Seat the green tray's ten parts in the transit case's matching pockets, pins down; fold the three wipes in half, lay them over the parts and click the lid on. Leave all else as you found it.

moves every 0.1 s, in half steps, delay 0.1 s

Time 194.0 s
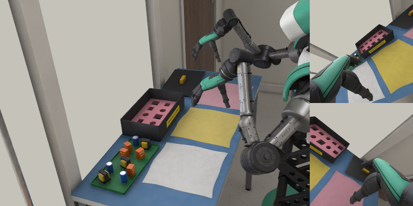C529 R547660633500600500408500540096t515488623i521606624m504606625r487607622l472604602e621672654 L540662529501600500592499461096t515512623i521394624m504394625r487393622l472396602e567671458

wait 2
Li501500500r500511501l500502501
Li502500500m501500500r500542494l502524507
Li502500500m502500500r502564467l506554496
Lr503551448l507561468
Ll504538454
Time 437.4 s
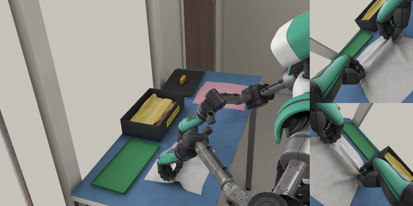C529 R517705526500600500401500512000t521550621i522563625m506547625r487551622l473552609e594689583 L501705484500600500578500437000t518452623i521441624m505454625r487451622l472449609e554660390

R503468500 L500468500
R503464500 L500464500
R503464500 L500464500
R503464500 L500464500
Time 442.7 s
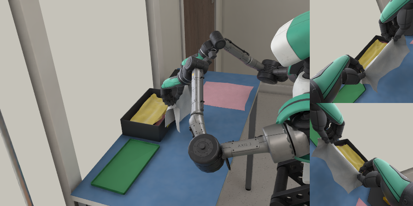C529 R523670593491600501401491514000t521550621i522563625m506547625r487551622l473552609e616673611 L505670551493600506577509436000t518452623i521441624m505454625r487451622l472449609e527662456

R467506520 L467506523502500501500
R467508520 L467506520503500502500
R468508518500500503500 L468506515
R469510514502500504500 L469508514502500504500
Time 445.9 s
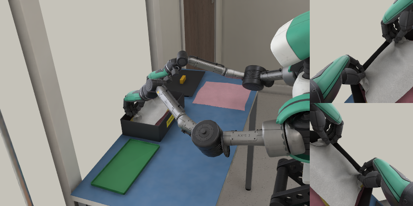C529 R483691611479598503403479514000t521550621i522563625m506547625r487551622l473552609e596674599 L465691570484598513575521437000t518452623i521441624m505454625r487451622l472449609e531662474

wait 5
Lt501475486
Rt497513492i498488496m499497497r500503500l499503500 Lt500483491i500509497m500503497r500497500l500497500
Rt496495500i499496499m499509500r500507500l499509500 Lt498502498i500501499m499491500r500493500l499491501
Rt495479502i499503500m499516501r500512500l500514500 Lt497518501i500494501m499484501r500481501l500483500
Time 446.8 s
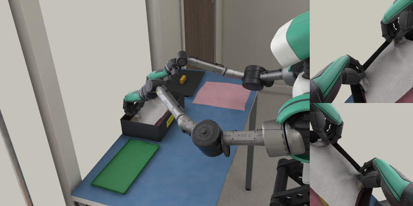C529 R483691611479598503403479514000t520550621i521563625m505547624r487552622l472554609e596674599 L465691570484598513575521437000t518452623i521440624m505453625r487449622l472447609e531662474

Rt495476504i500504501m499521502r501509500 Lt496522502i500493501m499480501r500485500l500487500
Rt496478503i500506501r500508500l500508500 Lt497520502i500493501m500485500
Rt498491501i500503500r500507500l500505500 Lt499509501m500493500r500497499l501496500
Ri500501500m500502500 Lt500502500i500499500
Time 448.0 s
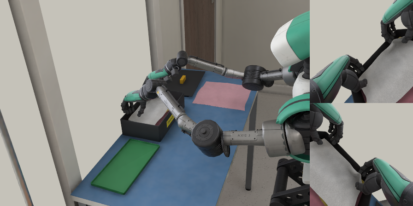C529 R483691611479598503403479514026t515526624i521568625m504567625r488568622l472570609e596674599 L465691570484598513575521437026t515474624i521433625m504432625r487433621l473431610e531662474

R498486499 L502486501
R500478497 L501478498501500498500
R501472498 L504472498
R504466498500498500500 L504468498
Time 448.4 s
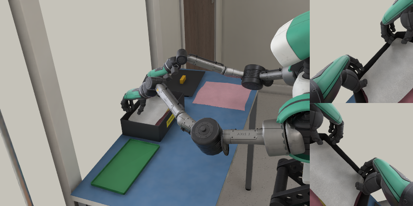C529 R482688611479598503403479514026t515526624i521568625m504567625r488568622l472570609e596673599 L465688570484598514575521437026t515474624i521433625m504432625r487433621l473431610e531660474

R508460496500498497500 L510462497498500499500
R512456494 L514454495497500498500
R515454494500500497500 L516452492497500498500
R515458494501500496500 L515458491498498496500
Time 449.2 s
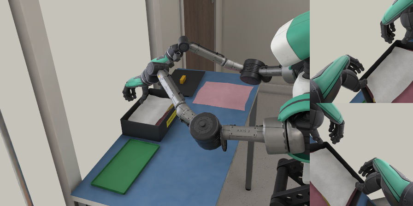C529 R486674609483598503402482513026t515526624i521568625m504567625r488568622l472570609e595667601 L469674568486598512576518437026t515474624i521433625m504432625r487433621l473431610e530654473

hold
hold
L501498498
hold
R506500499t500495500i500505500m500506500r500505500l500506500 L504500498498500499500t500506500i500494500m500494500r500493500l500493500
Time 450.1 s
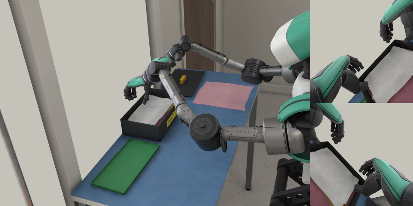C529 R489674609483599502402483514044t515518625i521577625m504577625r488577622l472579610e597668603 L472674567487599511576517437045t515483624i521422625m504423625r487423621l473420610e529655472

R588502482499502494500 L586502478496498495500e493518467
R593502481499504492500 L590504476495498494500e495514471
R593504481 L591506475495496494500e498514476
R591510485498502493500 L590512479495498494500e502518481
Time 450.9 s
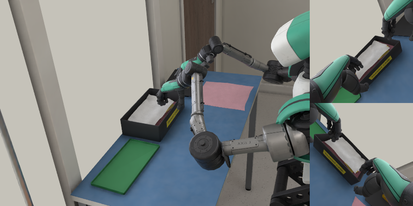C529 R524678602489599502402489517049t515515624i521579625m504579625r488580622l472581610e625675613 L507678558491599506579511439050t515486624i521421625m504421625r487420621l473419610e528664461

R581548494499498494500 L578550487496500495500
R578548495 L575548488
R572544495498500496500 L571546487497498498500
R559536496e575458505 L556536490
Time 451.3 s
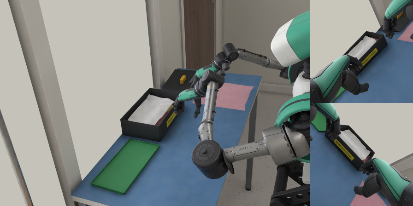C529 R541688601491600502402491516049t515515624i521579625m504579625r488580622l472581610e646674615 L523688556494600505579508440050t515486624i521421625m504421625r487420621l473419610e531671459

R538522497500498497500 L538524494
R520512498500498497500 L520512498
hold
hold
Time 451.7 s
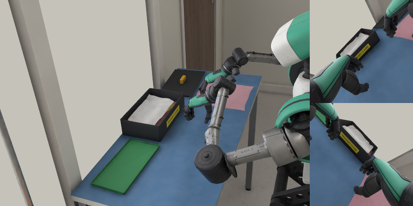C529 R550693600493600501401493515049t515515624i521579625m504579625r488580622l472581610e657667616 L531694554494600504580507440050t515486624i521421625m504421625r487420621l473419610e532675459

hold
hold
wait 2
B500495500
B500486500
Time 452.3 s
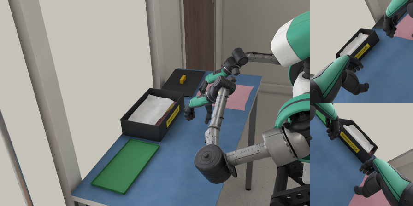C529 R550694600493600501401493516049t515515624i521579625m504579625r488580622l472581610e657667616 L532694554495600504580507440050t515486624i521421625m504421625r487420621l473419610e532675459

B500474500
B500465500
L504500505 B500456500
B500450500
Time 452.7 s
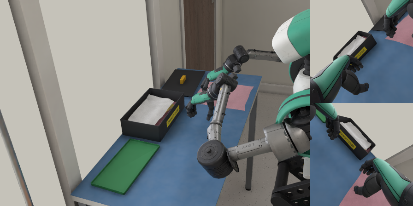C529 R553693609493600501401493516049t515515624i521579625m504579625r488580622l472581610e661667625 L535694563495600504580507440050t515486624i521421625m504421625r487420621l473419610e536675468

B500445500
B500442500
B500440500
B500442500
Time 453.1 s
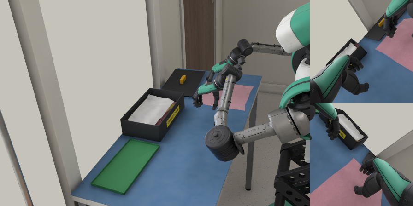C529 R562694629493600501401493516049t515515624i521579625m504579625r488580622l472581610e670667645 L544694583495600504580507440050t515486624i521421625m504421625r487420621l473419610e545675488

B500445500
B500450500
B500457501
B500466500
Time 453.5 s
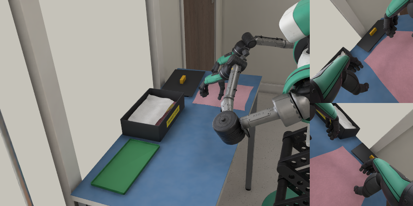C529 R571694651493600501401493516049t515515624i521579625m504579625r488580622l472581610e679667666 L553694604495600504580507440050t515486624i521421625m504421625r487420621l473419610e554675509

B500476500
B500487500
R499498494 L498498496501500498500
hold
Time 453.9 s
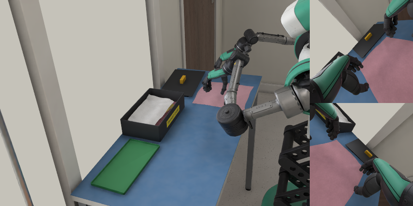C529 R575694661493600501401493515049t515515624i521579625m504579625r488580622l472581610e683667676 L557694615494600503580506440050t515486624i521421625m504421625r487420621l473419610e558675519

hold
hold
L502500501
hold
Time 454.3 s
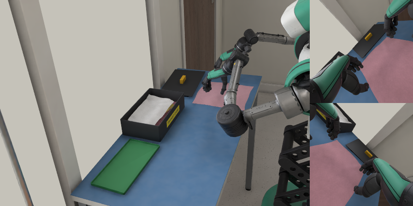C529 R575694660493600501401493515049t515515624i521579625m504579625r488580622l472581610e683667676 L557694614495600504580506440050t515486624i521421625m504421625r487420621l473419610e558675519

hold
R501502498 L500504500
R500510500 L500510500
R500520500 L500520500
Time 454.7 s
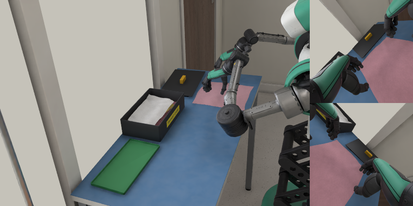C529 R575694660493600501401493515049t515515624i521579625m504579625r488580622l472581610e683667676 L557694614495600504580506440050t515486624i521421625m504421625r487420621l473419610e558675519

R500530500 L501528498
R503536500 L501538498
R503540500 L501542498
R501540498 L500540500
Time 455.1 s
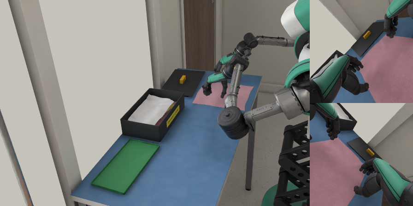C529 R575700660493600501401493515049t515515624i521579625m504579625r488580622l472581610e684669675 L557700614495600504580506440050t515486624i521421625m504421625r487420621l473419610e559678518

R501534498 L500534500
R501524498 L500526500
R500514500 L501516498
R500506500
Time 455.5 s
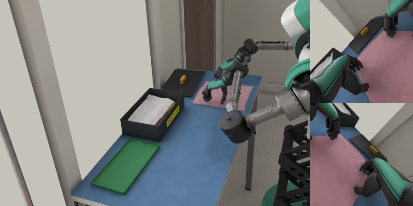C529 R576707660493600501401493515049t515515624i521579625m504579625r488580622l472581610e685671674 L557707614495600504580506440050t515486624i521421625m504421625r487420621l473419610e560681516

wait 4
L500500500
R500500500
R500502500 L500502500
L500504500
R500504500
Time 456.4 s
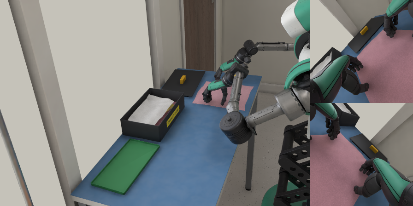C529 R575708660493600501401493515049t515515624i521579625m504579625r488580622l472581610e686671674 L557708614495600504580506440050t515486624i521421625m504421625r487420621l473419610e561681516

L500504500
hold
hold
R497502500 L499502502
R493502502t501499500 L495502504t501500501
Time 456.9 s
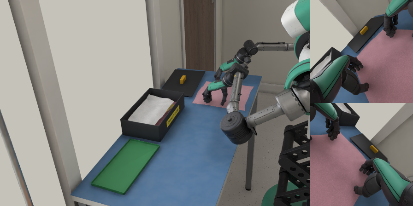C529 R576708660494600501401493515049t515515624i521579625m504579625r488580622l472581610e685672673 L557708614495600504580506440050t515485624i521421625m504421625r487420621l473419610e561681516

R492502504 L489502504t501500501
R491502505 L489502504
R489502504t500502500 L489502504
R486502505t499503500 L488502506t500495500
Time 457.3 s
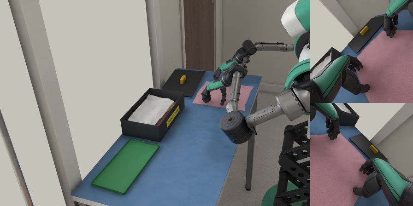C529 R574708661494600501401494515052t516512624i521579625m504579625r488580622l472581610e684672673 L556708615496600504580506440054t515490625i521421625m504421625r487420621l473419610e561681516

R488502506t499504500 L486502505t500494500
R488502506t499505500 L486502505t500494500
R489502504t499506500 L489502504t500494499
R489500504 L489502504t499494499
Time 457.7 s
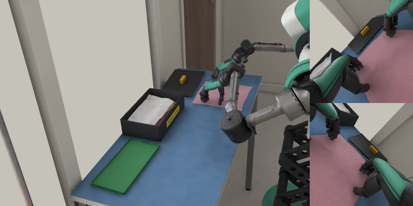C529 R572708661494600501401494515052t515512625i521579625m504579625r488580622l472581610e682674673 L554708615496600504580506440052t516488625i521421625m504421625r487420621l473419610e561681516

R489502504t500506500 L489502504
R489502504 L488500506
R492502504 L490500503
L494502501
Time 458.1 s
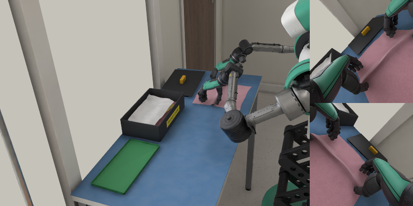C529 R570708662494600501401494515050t515514625i521579625m504579625r488580622l472581610e680675673 L552708616495600504580506440047t515483624i521421625m504421625r487420621l473419610e560680517

Lt500502500
Rt499503499 Lt500503500
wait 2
R500498500t500506500i500495500m500495500r500495500l500496500 L502500501t500497500i500505500m500505500r500505500l500503500
R501498498t500508500i500496500m500498500r500494500l500494500 L502498501
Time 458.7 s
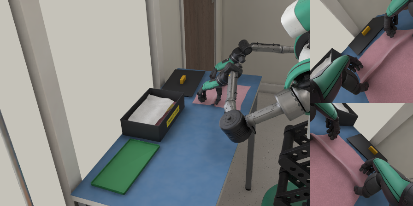C529 R570708662494600501401494515049t515515624i521579625m504579625r488580622l472581610e679676673 L551708616495600504580506440048t515484624i521421625m504421625r487420621l473419610e560680517

R502494497500500500500t500501500i500498500r500498500l501500500 L504494501500502500500t500500501i500501500m500501500r500506500l500504500
R505492496t500504500i500497500m500498500r500496500l500497500 L506492499t501492500i500503500m500501500r500505500l500506500
R508490493500500497500t501512498i500492499m500495499r500495500l500495500 L508492499498502499500t500499500i500501500r501500500l500500499
R511492493t500501500i500498500m500499500r500497500l500496500 L512492501t500495499i500503500m500503499r500503500l500504500
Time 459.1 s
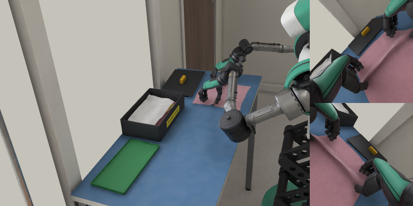C529 R570707662494600501401494515039t515521624i521574625m504575625r488574622l472577610e680675673 L552707616496600504580506440039t515479624i521425625m504424625r487428621l473425610e560680517

R512494491498498496500t500496500i500502500m500500501r500502500l500501500 L516494502497502498500t500502500i500500501m500501500r500498500l500498500
R513500490498498496500t499492501m500501500 L516498502t500502500i500499500r500498500
R512502491501498496500 L516500502497502498500i500499500
R509502492500498497500 L514502501
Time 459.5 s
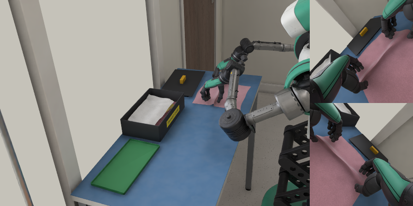C529 R573706660497600500401497515039t515520624i521574625m504574625r488575622l472576610e680674674 L555707617497600502579504439039t515480624i521426626m504426625r487426621l473424609e560680519

R506504495 L507506501500500497500
R504508498 L503508500
L500506500
R500504500501500498500 L501504498
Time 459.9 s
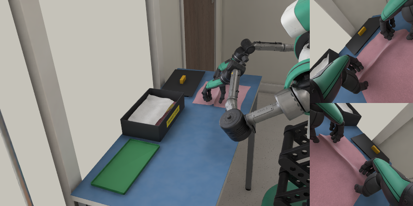C529 R574707659498600500401498514040t515519624i521574625m504574625r488575622l472576610e681673674 L557708617498600501579502438040t515481624i521425625m504426625r488425621l473423609e561681519

hold
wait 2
L500500500
R500500500 L500502500
R500502500
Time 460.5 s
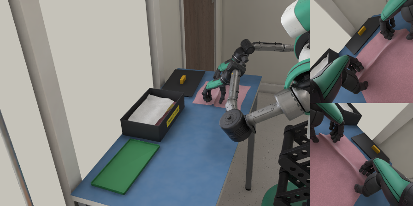C529 R574708659498600500401498514040t515519624i521574625m504574625r488575622l472576610e681674674 L557708617498600501579502438040t515481624i521425625m504426625r488425621l473423609e561681519

R500504500 L500504500
R500504500 L500504500
R500504500 L500506500
hold
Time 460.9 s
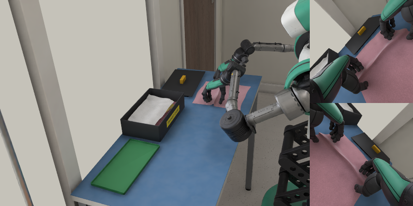C529 R574708659498600500401498514040t515519624i521574625m504574625r488575622l472576610e681674674 L557709617498600502579502438040t515481624i521425625m504426625r488425621l473423609e561681519

hold
Rt500506500i500495500m500495500r500494500l500496500 Lt500495501i500506500m500506500r500505500l500505500
Rt500511500i500489500m500490500r500488500l500490500 L500504500t500489501i500511500m500512500r500511500l500510500
R498504499t500509500i500491500m500492500r500492500l500493500 Lt500494500i500506500m500505500r500506500l500506500
Rt501514498i500495499m500499500l501495499 L497504500t501487498i500505499m500503499r500507500l500507500
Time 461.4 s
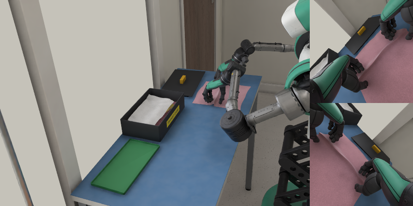C529 R574708659499600500401499514030t514522625i521567626m504567625r488567622l472570610e681674674 L557708617499600501579502438030t514478625i521433626m504434626r488432622l472430610e561681519

Rt503526492i499490496m500496498r500497500l501496499 Lt503474493i500511497m500506498r500506500l500507500
R496504502t504534487i499486495m500493497l500496500 L496504502t504466488i499517495m501509497r500506500
Rt503525490r500497500
Rt501512495i500492498m500495499r500497500l500497500 L500500500t501488494m500505498r500504500l500503500
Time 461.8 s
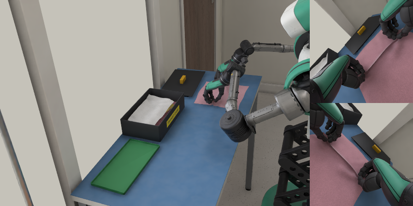C529 R574709659499600500401499514000t516547618i520558623m504561623r488563622l472565609e681674674 L556709617499600501579502439000t516456620i521442623m504441623r488439622l472438609e561681519

R501500498t501507498m500497500r500497500l500497500 L500502500t501492497i500507498m500503500l500503500
R500502500t501505499r500496500l500496500 Lt500496499i500505499m500501501r500503500
R497504500t500502500i500492498m500499501r500496500 L499504502t500500501i500504500r500503500l500502500
R499506502t500497502i500495499m500500501l500497500 L499506502t500502502i500503500l500502500
